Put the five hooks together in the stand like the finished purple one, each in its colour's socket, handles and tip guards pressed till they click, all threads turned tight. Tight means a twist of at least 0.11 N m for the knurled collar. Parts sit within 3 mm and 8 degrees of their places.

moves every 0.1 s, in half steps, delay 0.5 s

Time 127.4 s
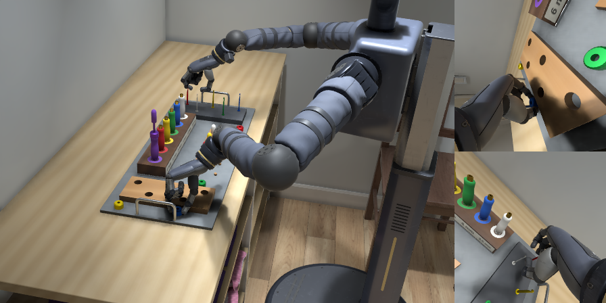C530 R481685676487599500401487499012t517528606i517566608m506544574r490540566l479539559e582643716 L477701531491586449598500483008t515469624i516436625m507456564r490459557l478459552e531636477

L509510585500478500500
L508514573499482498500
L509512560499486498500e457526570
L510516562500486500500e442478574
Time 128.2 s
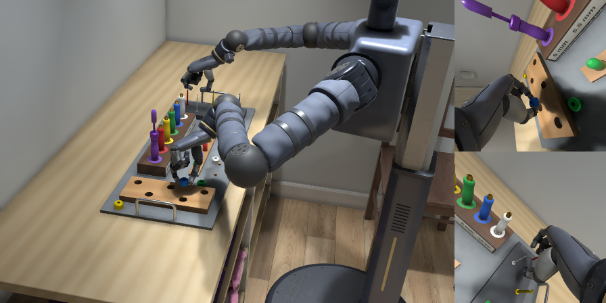C530 R481685676488599500401488499012t517528606i517566608m506544574r490540566l479539559e582643716 L481694554501586448600499501009t515469624i516436625m507455562r490458556l478458551e514649499

L500528514e492496523
L501518504e497496510
hold
hold
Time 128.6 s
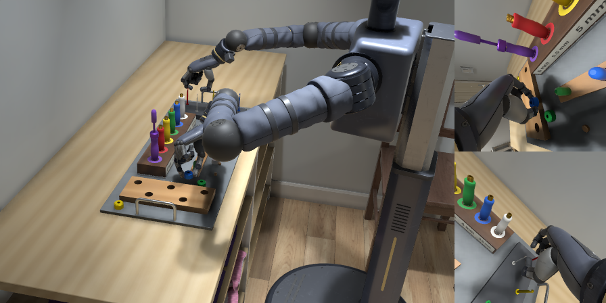C530 R481685676487599500401487499012t517528606i517566608m506544574r490540566l479539559e582643716 L482698569506586449599500511009t515469624i516436625m507455562r490458556l478458551e501640519

hold
hold
R502520499t500505500i500495500 L500498497t501493498i500507498
R503540498 L502492499t500498500i500502500e495484503
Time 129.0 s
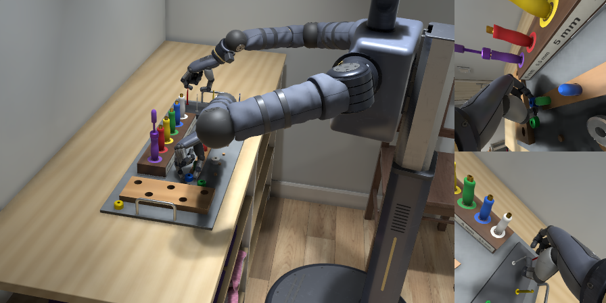C530 R481685676487599500401487499012t517528606i517566608m506544574r490540566l479539559e582643716 L482704572506586449599500512009t515469624i516436625m507455562r490458556l478458551e500639522

R503544498i501495500 L500484500t500501500i500499500e494476505
R500534500i501495500 L500474500503498500500t500502500i501498500e494470499
R500522500t500501500i501495500 L504462499517492503500t500503500i500497500e499462478
R500510500t500501500i500495500 L508452497533486505500t500506500i500495500m500500501r500500501l500500501e508458453
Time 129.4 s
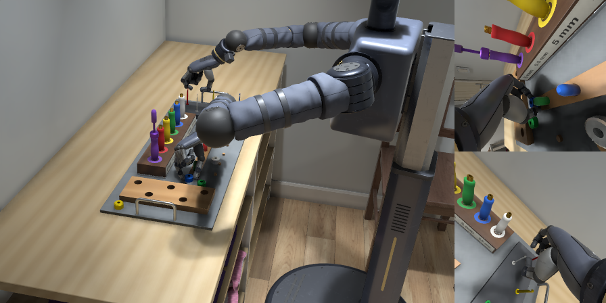C530 R481685676487599500401487499012t517528606i517566608m506544574r490540566l479539559e582644716 L482704572506586449599500512009t515469624i516436625m507455562r490458556l478458551e500639522

Rt500503500i500495500 L512448499546480509500t500506500i499495500m500501505r500500503l500502504
Rt500503500i500495500 L510450500551478513500t500505500m500502507r500501504l500501503
Rt500504500i501495500 L498468494544482510500m500502508r500502507l501502505
Rt500503500 L488488487532486507500i500499500m499500506r500500504l500500503
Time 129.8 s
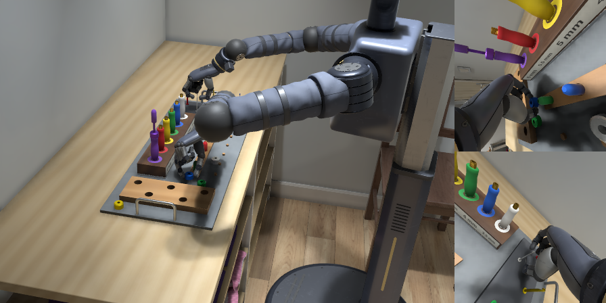C530 R482694676488599500401488499004t517533606i518560608m506544574r490540566l479539559e583647715 L482700572507587451599500513012t515471624i516434625m507455562r490458556l478458551e499632520

Rt500503500 L489498488516492506500m499500504r500499503l500500503
Rt500499499i500499499 Lm500500502r500500502l501500502
Rt500500498i500497498m500500498r500500499l500500499 Lm500500502r500500502
R501494502m500500497r500500497l500500497
